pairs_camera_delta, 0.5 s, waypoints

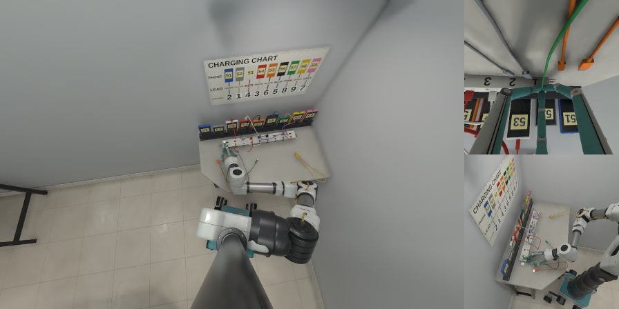R -39 -37 1131, -22 -54 81, -91 -18 -37, 2, tips 0 -6 201, 7 5 201, -7 4 201. Base. Camera 1078, 0 -36 -93

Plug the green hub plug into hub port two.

position x=+0 y=+0 z=+1 rotation rx=-0.1 ry=+0.0 rz=+0.0 grip=+6 thumb thumb_x=+0 thumb_y=+15 thumb_z=-6 index index_x=-16 index_y=-10 index_z=-8 middle middle_x=+18 middle_y=-10 middle_z=-8 | base forward=+0 left=+0 turn_left=+0.0
